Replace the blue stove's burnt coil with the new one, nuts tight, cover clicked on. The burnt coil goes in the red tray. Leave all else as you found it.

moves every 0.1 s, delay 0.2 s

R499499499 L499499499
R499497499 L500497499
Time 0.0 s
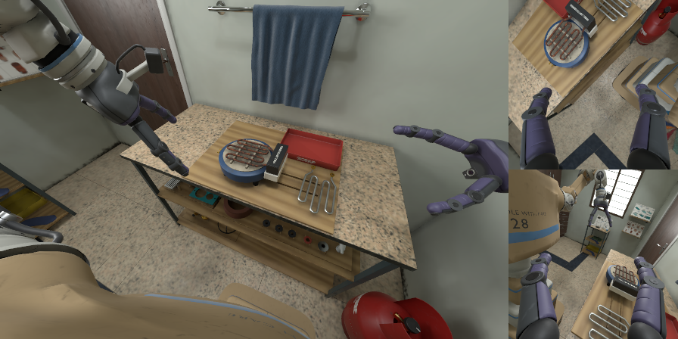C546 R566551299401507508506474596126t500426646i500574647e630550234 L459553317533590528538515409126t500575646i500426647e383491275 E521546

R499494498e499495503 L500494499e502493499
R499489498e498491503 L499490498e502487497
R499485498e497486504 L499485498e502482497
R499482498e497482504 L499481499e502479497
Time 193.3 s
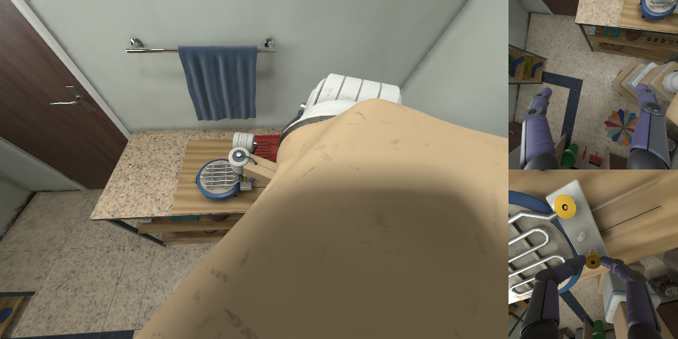C555 R491667350500600500591500459019t500482645i500517646e537609307 L408550199475590535595515529126t500575646i500426647e456484119 E437555

Rt500513495i500481493
Rt500505498i500493498
Rt500499500i500501500
Rt500497500i500503500
R502500500
hold
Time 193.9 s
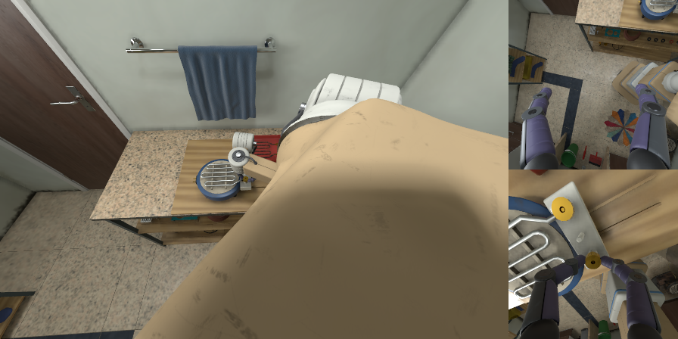C555 R491667350500600500590499457022t500480645i500519646e537609308 L408550199475590535595515529126t500575646i500426647e456484119 E437555

hold
Rt500499500i500502500
R501499499500496500500
R501497499500477500500t500498501
R502495499500457501500
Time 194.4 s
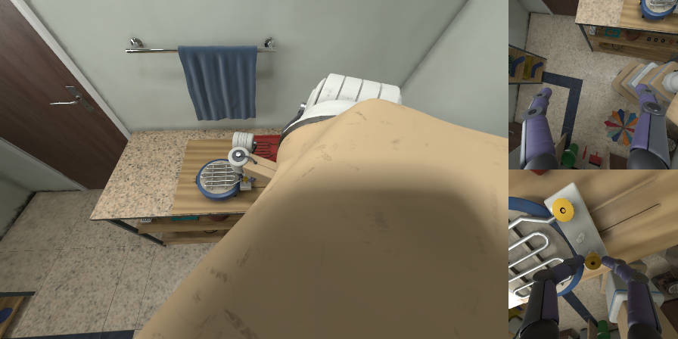C555 R491667350501600500590499457026t500479645i500521646e537609308 L408550199475590535595515529126t500575646i500426647e456484119 E437555

R502497499500448501500
R502499499500446500500i500501500
R502500499500446500500
R501501499500446501500
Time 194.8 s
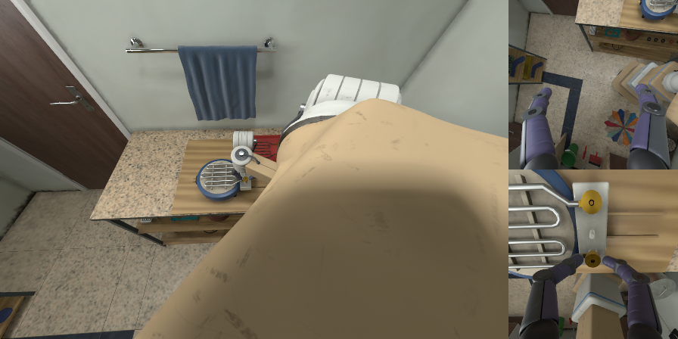C555 R491666350500600500599500511029t500477646i500522646e538609305 L408550199475590535595515529126t500575646i500426647e456484119 E437555

R501501499500446501500
R502500499500445501500
R502500499500445500500
R501501499500445500500
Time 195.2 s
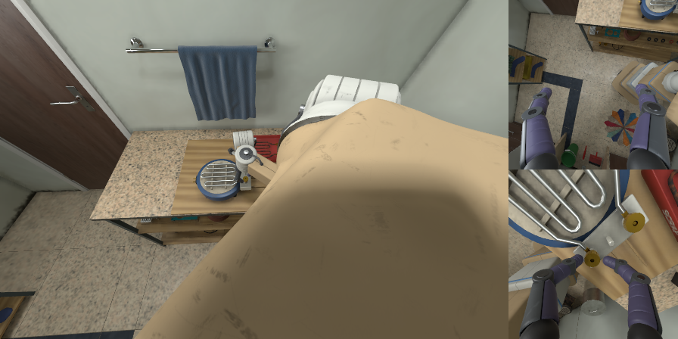C555 R491666351500600500560500580030t500477646i500523646e538610300 L408550199475590535595515529126t500575646i500426647e456484119 E437555

R501501499500446501500
R501501499500447501500
R502501499500446501500
R501500499500445500500
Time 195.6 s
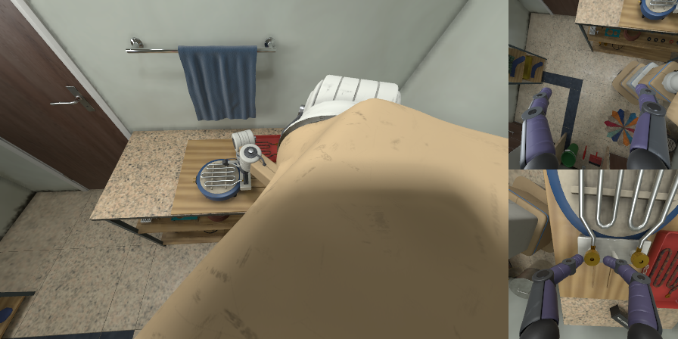C555 R491665350500600500482500598030t500477646i500523646e536611296 L408550199475590535595515529126t500575646i500426647e456484119 E437555

R501500499500446500500
R501501500500446501500
R501501499500445501500
R501500499500445500500
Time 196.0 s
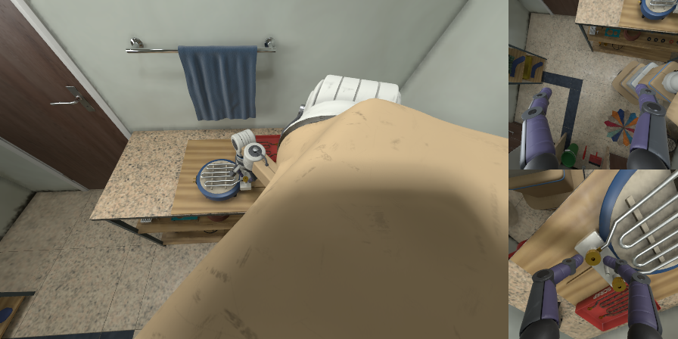C555 R491665350500600500415500553030t500477646i500523646e534611293 L408550199475590535595515529126t500575646i500426647e456484119 E437555

R501500499500445500500
R501501500499445500500
R501500500499446500500
R501500499500446501500
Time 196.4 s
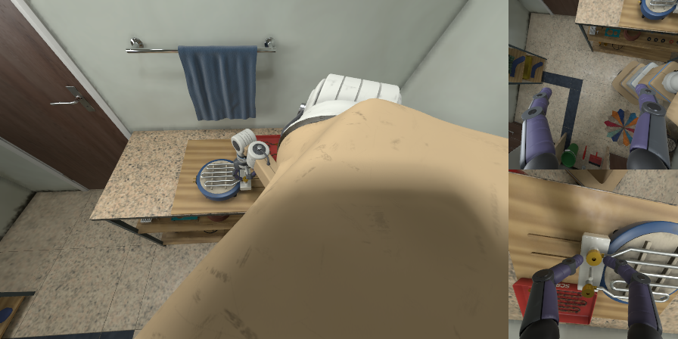C555 R491665350500600500404500473030t500477646i500523646e530611291 L408550199475590535595515529126t500575646i500426647e456484119 E437555

R501500499500445501500
R501500499500446500500
R500502499500445500500
R501505500500450501500
